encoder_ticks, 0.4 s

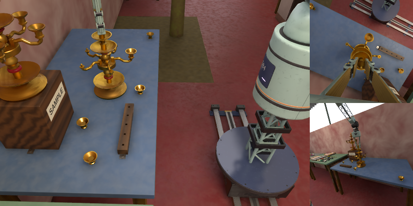R joints 4 42 92 0 46 -22, 868 -56 342, 0 0 -100, -31 95 0, 27. Torso joints 217. Base. Camera 595 912 784, 3 -74 -67, -100 -4 0
2091,2531,3091,2047,2572,1800,27,217,0,0,2048

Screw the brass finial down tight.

2091,2531,3091,2048,2572,2216,0,217,0,0,2048
